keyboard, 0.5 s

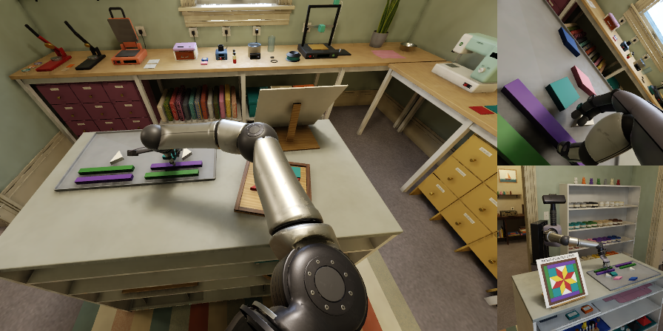R -277 507 506, 0 100 0, -10 0 100, 32, tips 12 17 104, 20 61 105, 5 61 105, -8 34 56. Base. Head -50 47. Camera 556, 0 73 68, 100 0 0

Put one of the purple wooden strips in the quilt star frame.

> f20 x12 thumb 0 6 0 index 0 -6 0 middle 0 -7 0 ring -1 0 0
